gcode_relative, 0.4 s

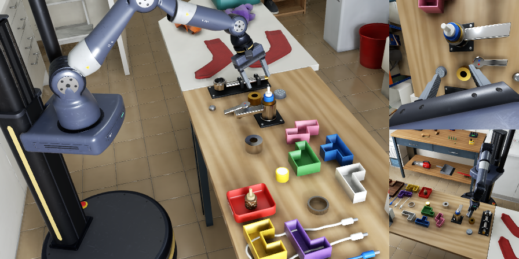R 656 261 918, 34 -3 -94, -77 -59 -26, 72. Camera 778 -1106 1750, -22 77 -60, 98 19 -10

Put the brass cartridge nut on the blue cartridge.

G91 G1 X-10.0 Y17.2 Z-31.3 A3.3 B11.7 C-16.6 S71.7
